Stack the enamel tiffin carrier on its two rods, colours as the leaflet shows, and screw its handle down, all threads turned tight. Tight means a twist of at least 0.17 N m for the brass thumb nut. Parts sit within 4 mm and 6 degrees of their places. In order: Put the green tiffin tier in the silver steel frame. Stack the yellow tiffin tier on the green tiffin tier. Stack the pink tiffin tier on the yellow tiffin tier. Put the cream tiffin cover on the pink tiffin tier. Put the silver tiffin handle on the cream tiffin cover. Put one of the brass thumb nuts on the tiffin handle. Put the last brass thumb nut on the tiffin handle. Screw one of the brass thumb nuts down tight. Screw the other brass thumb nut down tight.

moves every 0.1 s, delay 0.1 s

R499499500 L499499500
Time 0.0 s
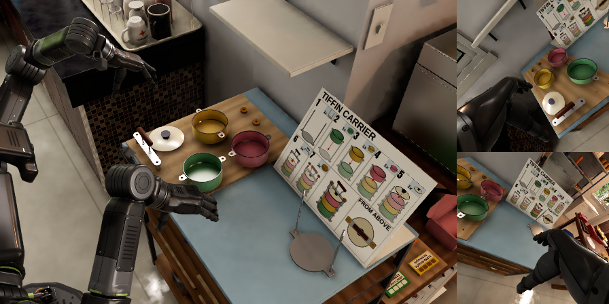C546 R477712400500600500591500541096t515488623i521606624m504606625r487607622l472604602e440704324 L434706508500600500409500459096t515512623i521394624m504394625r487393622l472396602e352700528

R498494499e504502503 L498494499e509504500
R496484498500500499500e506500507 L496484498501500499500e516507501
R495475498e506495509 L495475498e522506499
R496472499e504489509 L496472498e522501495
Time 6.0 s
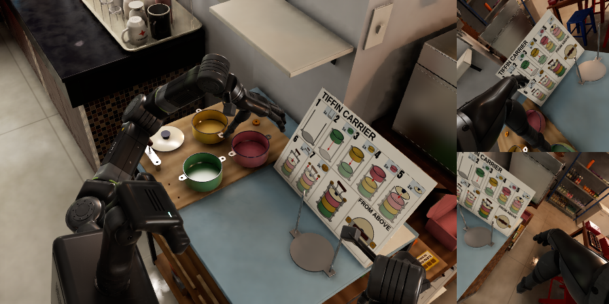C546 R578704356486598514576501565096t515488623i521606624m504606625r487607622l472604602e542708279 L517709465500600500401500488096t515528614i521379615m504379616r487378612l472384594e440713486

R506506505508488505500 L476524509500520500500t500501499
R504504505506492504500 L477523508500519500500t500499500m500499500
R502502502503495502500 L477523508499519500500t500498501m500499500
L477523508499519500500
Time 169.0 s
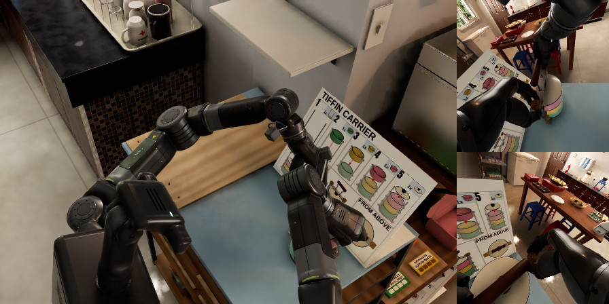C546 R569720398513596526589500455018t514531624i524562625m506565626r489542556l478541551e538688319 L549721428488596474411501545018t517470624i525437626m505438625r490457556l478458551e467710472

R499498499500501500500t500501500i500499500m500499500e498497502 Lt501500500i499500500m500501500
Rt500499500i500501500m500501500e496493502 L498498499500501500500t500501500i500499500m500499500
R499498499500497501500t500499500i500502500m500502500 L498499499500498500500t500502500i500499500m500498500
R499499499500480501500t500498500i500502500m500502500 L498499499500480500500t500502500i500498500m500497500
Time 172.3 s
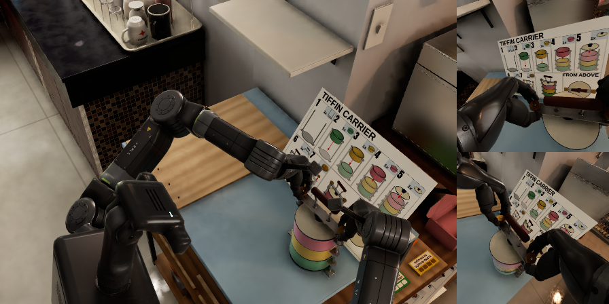C546 R569721398473596513543500590019t515528624i524562626m506563626r490540565l479539559e547709304 L548721427527596488458500409020t515471624i524436625m506435625r490460565l479461559e467689463

R499498500t501514497l501500497 Lt501489498i499505499m500504499l501500497
R499498500500503500500t501512497r500500497 L499498500500503500500t501491498r500500497l501500497
R499498499499520500500r500500497l501500498 L500499501500520500500i499505498r500500497
R498498499499539500500l500500498 L500499502500539500500l500500498e479519527
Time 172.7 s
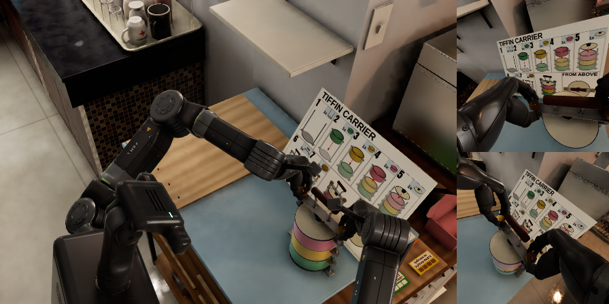C546 R569721398474596515551500586019t515529625i523562625m506564626r490540562l479539556e546708302 L548721427525596485449500414019t515469624i524436625m506434625r490460562l479461556e466691465

R497499499500551499500t501514496r500500497l500500498 L500499503500551500500t501489497i499506498m500506498r500500497l500500498
R497498499500554499500t501515496i499494498m500492497l500500498 L501498503500555500500t500487496l500500498
R497499499501554500500t501517495i499493498m500491497r500501497l500501498 L502498503500555499500i499507498m500506497r500499497l500499498e490529518
R497498500501554500500l500501498 L502498502499554499500t499486495i499508498m500507497l500499498
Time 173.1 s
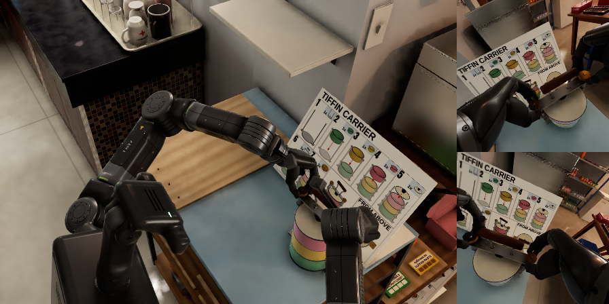C546 R569721398491596528595500530018t515529624i523562625m506564626r490540559l479540554e543698301 L548721427508596473405499470018t517469624i524437625m506435625r490460559l479460553e459701475

R497498500500553500500t502517495r500501498l500501498 L502498501499553499500r500499498
R497499500500554500500m499491496r500501498l500501498 L503498500499554499500m500507498r500499498l500499499
R497498500500546500500 L503498500499546499500
R498498500499526500500 L501498499499526499500
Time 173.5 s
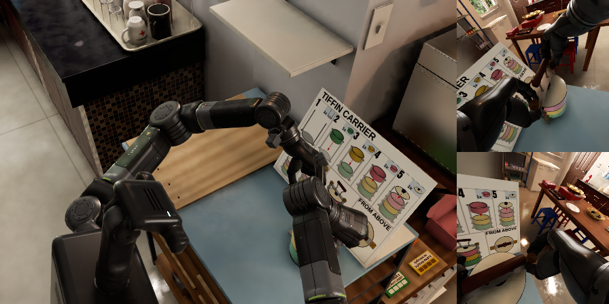C546 R569721398510595528595500468018t514530624i524561625m506564626r490541557l478541551e540691312 L549721428490596473405500533018t517470624i524437625m506435625r490458557l478459552e463708474

R499499499t504517495r500502499 Lt497485496i498507498r499498499l500499499
hold
Lt495485496
Rt504514496i499495498m500492497e499499501 Lt496488496i499506498m501505498
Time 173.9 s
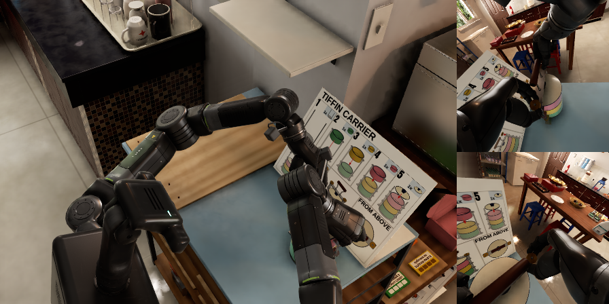C546 R569721398514596526589500455018t513530624i524561625m506564626r490543556l478541551e539689319 L549721428488596474411501545018t518469624i524436625m505436625r490457556l478458551e467710472

Rt501505499i500498499m500497499 Lt498496498i500502499m500502499e502498499
R500499499501501500500t500499500i500501500m500501500r500499500e497495500 Lt500501500i500499500m500499500r500501500
Rt500499500i500501500m500501500e496492501 L499498498500501500500t500501500i500499500
R499499499500499500500t500498500i500502500m500502500 L499498498500499500500t500502500i500498500m500498500
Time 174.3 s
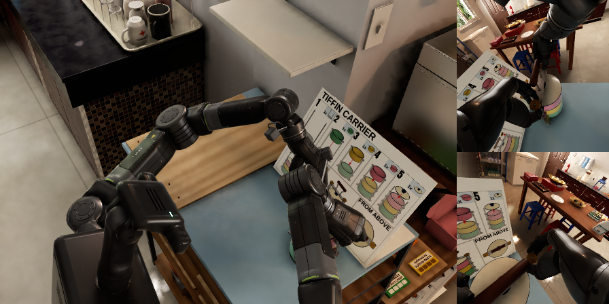C546 R569721398513596526589500454021t513528625i524562625m506565626r490543556l478541551e538688319 L549721428487596474411500545021t518471624i524436625m504435624r490457556l478458551e467709472

R500499499500482500500t500498500i500503500m500503500 L498499499500483501500t500502500i500497500m500498500
R501500499500462500500t500495500i500506500m500505500r500500501l500500501 L497500500500463501500t500505500i500494500m500496500r500500501l500501501
R501499498500450500500t501495500i500507500m500505499r500498503l500500503 L497499500500449500500t499504500m501496501r500502503
R500499498500446500500i500505500m500503499r500498506l500499503 L496498498500446500500t498503500i499497500r500502506l501502505
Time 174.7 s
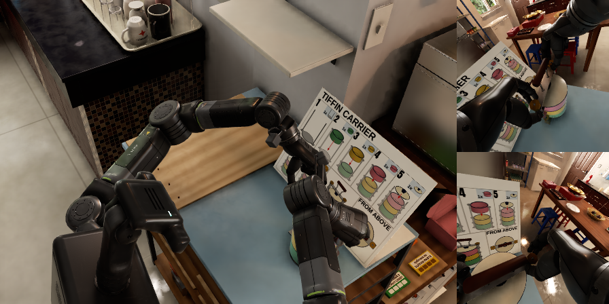C546 R569721398501596529600500494030t513524625i524568625m506570626r490542557l478541552e540690307 L549721428498596471400500505030t518475624i524430625m505431625r490458557l478459551e460706476

R501498499501445500500t501499500r500499504l501498506 L497498497500446500500t498501500r500501504l501501503e493472495
R502499500501445500500t501501500m501499500r500500503l501499503 L497499498500446500500t498501500r500500503l501501506
R502498500501445500500r500500502l500500503 L498499498500446500500m501500500r500499504
R501499500501446500500r500500502l500500502e510531510 L498500497500446500500l500501504e523472469
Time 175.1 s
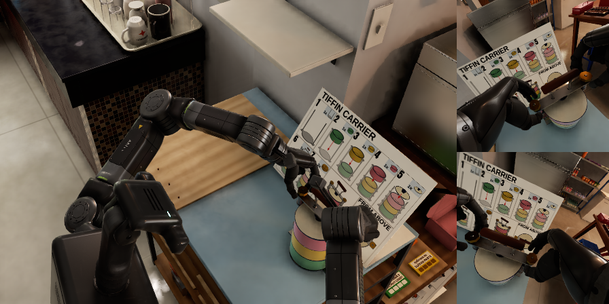C546 R569721398481596521576501565032t515523625i524570625m506570626r490540562l478540557e544701299 L548721428519596478423500436032t516477624i523429625m506430625r490459562l479460557e460695471

R501498501502455500500r500500502e509530519 L498499497500454500500r500500502l500500502
R500499500502474500500r500500502 L498498498501473500500r500500502
Rr500500502l501500501 Ll501500501
Rr500500502 Lr500501501
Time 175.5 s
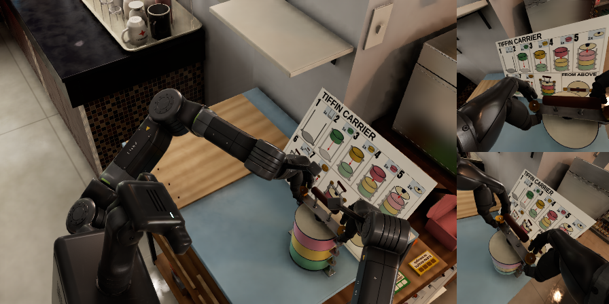C546 R569721398473595513544500590032t515523625i524570625m507570626r490540564l478540559e547709303 L549721427527596488457501410032t515477624i523429625m506430625r490459565l478461559e466688463

Lr500501501
hold
hold
hold
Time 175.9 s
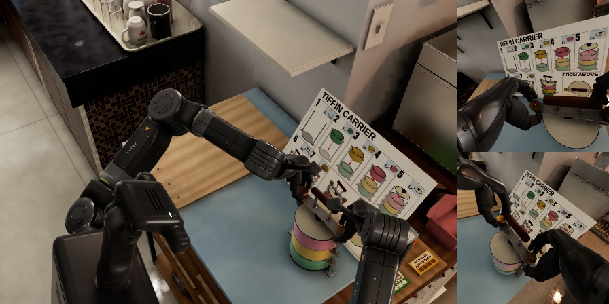C546 R569721398473595513544500590032t515523625i524570625m507570626r490540566l479540559e547709303 L548721427526596488456501410032t515477624i523429625m506430625r490460566l479461560e466688463

R498498500
hold
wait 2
Rt500505500i500496500m500495500 Lt500496500i500504500m500504500
Rt500506500i500495500m500494500 Lt500495500i500505500m500505500
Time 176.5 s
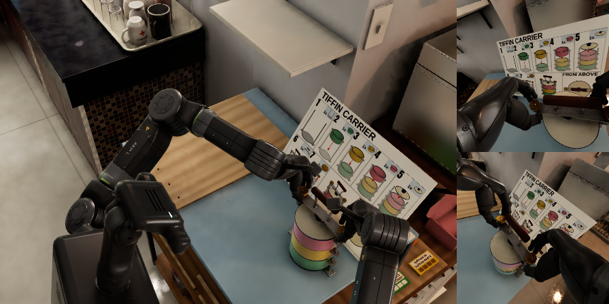C546 R569721398473595513544500590030t515524625i524569625m507569626r490540566l479540559e547709303 L548721427526596488456501410031t515476624i523430625m506431625r490460566l479461560e466688463

Ri500495500m500494500 L499499500i500505500m500505500
Rt500505500i500495500m500494500 Lt499496500i500505500m500505500
Rt500500499i500495500m500499500 Lt499496500i500505500m499500500
Ri500495500 Lt500496500i500505500m500499500
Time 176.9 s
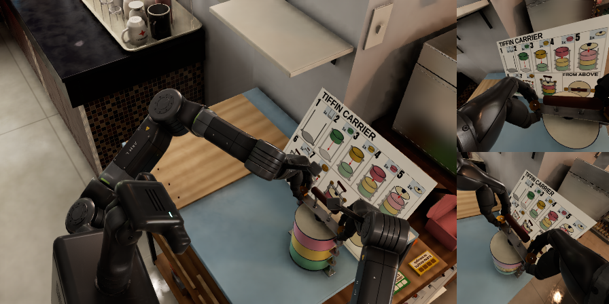C546 R569721398474595513544500590021t515528625i524563625m507565626r490540566l479540559e547709303 L548721428526596488456501410021t515472625i524436626m506435626r490460566l479461560e466688463

Ri500495500 Lt500496499i500502499m500503499
Rt501506499i499498499m499495498 Lt501491497i499504498m500506498r500500497l500500498
Rt501512498i499497498m499492497r500500498l500500498
Rt501513497i499496498r500500497 Lt501490497i499505498r500500497l501500497
R499498499499507500500l500500497 L499499500500507500500m500505498r500500497l501500497
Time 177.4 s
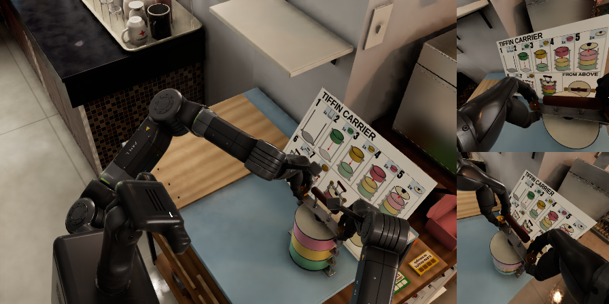C546 R569721398473595513544500590019t515529624i524561625m506564626r490540565l479540558e547709303 L548721427526596488456500410019t515470624i524436625m506435625r490460564l479461558e466688463

R498499498499526500500r500500497 L499499501500526500500r500500497
R498499498499543500500m500492497r500500497l501501498 L500498502499544500500r500500497l500500498
R497498498500552499500i499495498l501501498 L500498502499553500500i499505499r500500497l500500498
R497499499500554499500t501514497i499493498m500491497r500500497l500501498 L501498502500554499500t500488497i499507499m500507498l500500498e485529523
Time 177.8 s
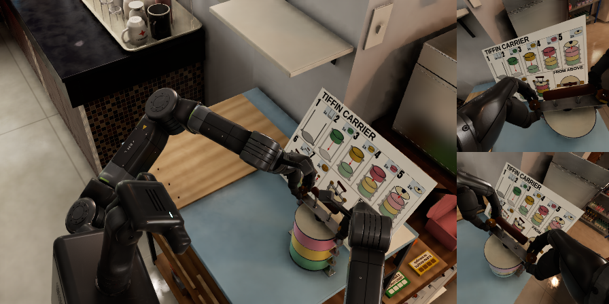C546 R569721398480596521576501566018t515530624i524562625m506564626r491540561l479540555e545703299 L548721428518596478424499435019t516470624i524436625m506436625r490460560l479461555e460696472

R497499499501554500500t501515496m500490497l500500498 L502498502500554499500t500486496i499508498r500499497l500499498
R497499499501554500500r499501497l500500498 L502498501499553499500l500499498
R497499500500554500500m499490496l500500498 L503498500499553499500
R497499501499554500500e485474551 L503498500499554499500r500499499l500499499e532525486
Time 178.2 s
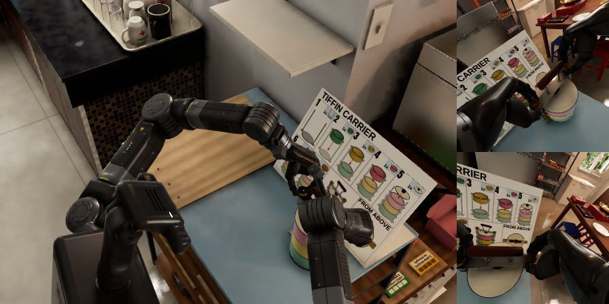C546 R569721398501596530600500497018t515530624i524561625m507564626r490541558l479541553e541693309 L549721428498596471400499503018t516470624i524437625m506436625r490459557l479460552e461707475

R497498500500540500500e485478539 L502498499499540499500
R498498499500519500500r500501499l500501499 L500498498499520499500
Lt497485495r499499499l500499499
hold
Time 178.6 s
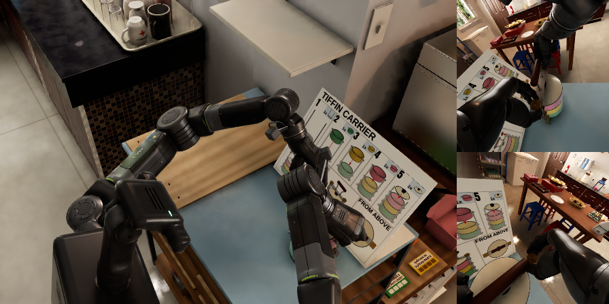C546 R569721398514596526588499453018t514530624i524561625m506564626r490541557l478541552e537687319 L549721428487596474412501547019t519470624i524436625m505437625r490459557l478459552e468711471

Rr500502499 L498498498
Lt495486495r500499500
hold
R498498499
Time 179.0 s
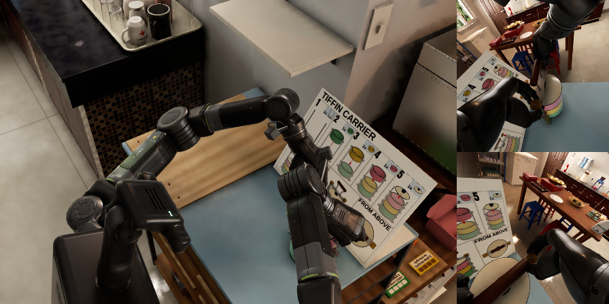C546 R569721398514596526589500453018t514530624i524561625m506564626r490543556l478542551e537687319 L549721428487596474412501547019t518470624i524436625m505436625r490458556l478458551e468711472

hold
hold
hold
Rt501511497i499495498m500493497e498497501 Lt496490497i499505498m501504498
R498498499501501500500t500503499i500499499m500498499 Lt499497500i500501500m500501500
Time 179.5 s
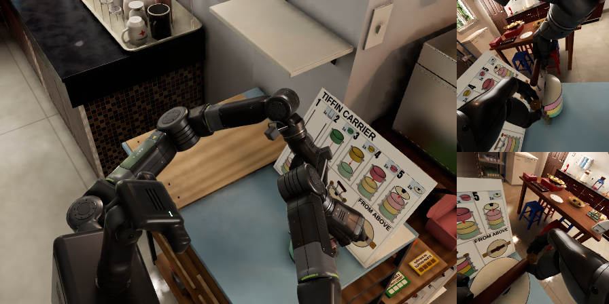C546 R569721398514596526589500454018t514530624i524561625m506564626r490543556l478542551e537686319 L549721428487596474412501547019t518470624i524436625m505437625r490457556l478458551e468711472

Rt500499500i500501500m500501500e497495501 L498498498500501501500t500501500i500499500m500499500
R499498499500497500500t500498500i500501500m500501500 L499498498500498501500t500501500i500499500m500499500
R500498499500479500500t500498500i500502500m500501500e504502479 L498499499500479501500t500502500i500498500m500498500
R500499498500459500500t500497500i500502500m500502500 L496499499500459500500t500502500i500497500m500498500
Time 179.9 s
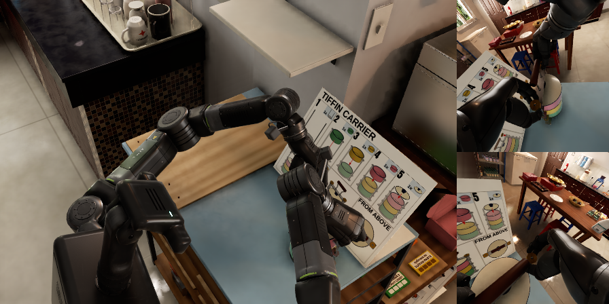C546 R569720398513596526590500457022t514528624i524563625m506567626r490543556l478542551e537685316 L549721428487596474410500543022t517472624i525435625m505435625r490457556l478458551e466710473

R500499497500448500500t500495500i500507500m500505499r500499502l500499501 L495498499500448500500t500504500i500496500m500496500
R500499498500445500500m500505499r500498504l501498503 L496499498500446500500t500503500i500497500
R502499499500445500500i499505500r500496505l501498506 L498499498500445500500
R503499499501447500500t501499500i499502500m500501500r500498506 L498499498500446500500t499501500i499499500m501499500r500502503l500500503e508473486
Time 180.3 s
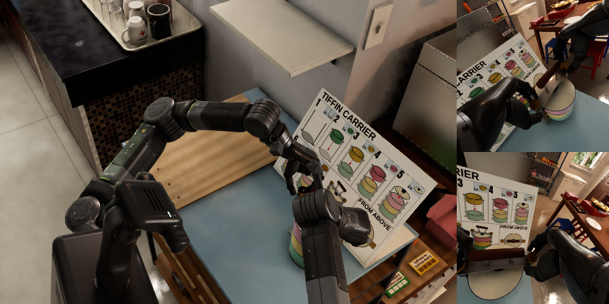C546 R568720398492596527597500526032t514524624i524569625m506571625r490542558l478540553e542694300 L548721428507596472403500475030t517476624i525431625m505431625r490457556l478458551e459703475

R502499500501447500500m500499500r500500504 L498499497500447500500t498501500m501499500r500502506l501502505
R501499500501448500500r500501503l500500502e511533511 L498499497500447500500r500501504l501503505e524473469
R501499500501456500500r500500502l500500502e511532522 L498499497501456500500r500500503l501502504
R500500500501475500500m500499500r500500502 L498498499501475500500r500500502l500500503
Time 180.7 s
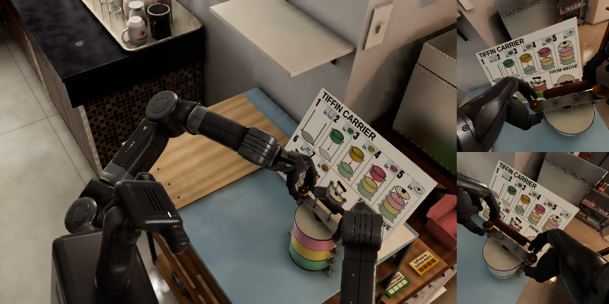C546 R568720397476596516556500583033t515523624i524570625m506571625r490541564l479540558e546707302 L548721428525595483444500417031t516476624i524430625m506430625r490459561l479461556e466692466

Rr500500502
Lr500500502l500500502
Lr500500502
Lr500500502
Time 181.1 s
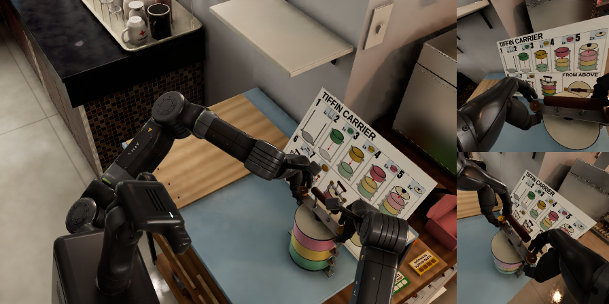C546 R568720397474596513544500590032t515523624i524570625m506570625r490541566l478540559e546708303 L548721428527596488456501410031t516476624i524430625m506430625r490459563l478460559e467691464

L500500499r500500502
R500500500 Ll501500501
R500500500 L499499499
L499499499
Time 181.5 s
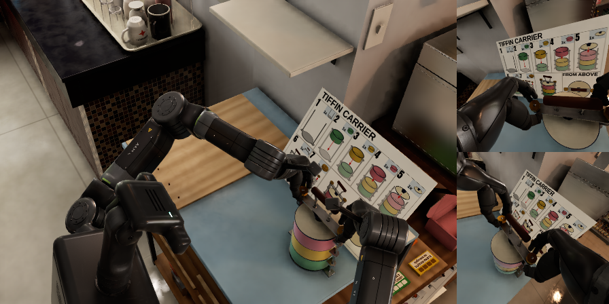C546 R568721397474596513544500590032t515523624i524570625m506570625r490541566l478540559e546708303 L548721428526596488456501410031t516476624i524430625m506430625r490459566l479461560e468691464

R499499500
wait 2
Rt500504500i500496500m500495500 Lt499495500i500505500m500504500
hold
Rt500504500i500496500m500495500 Li500505500m500504500
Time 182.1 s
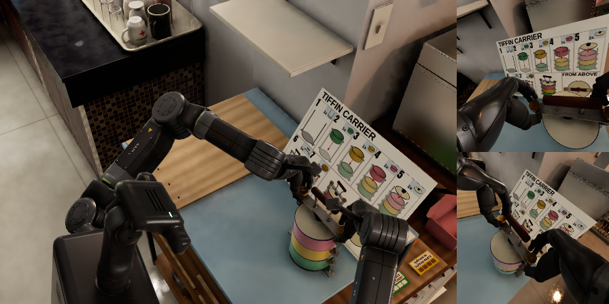C546 R569721398474596513544500590027t515526624i524568625m506567625r490541566l478540559e546708303 L549721427526596488456501410025t515473624i524434625m506433625r490459566l479461560e468691464

Rt500504500i500495500m500495500 Lt500496500i500505500m500504500
Rt500504500m500499500 Lt500496500i500505500m500504500
Rt500504500i500495500 Lt501500500i500501500m501500500
Rt500499500i500495500 Lt501494498i499503499m500502499r500500499l500500499
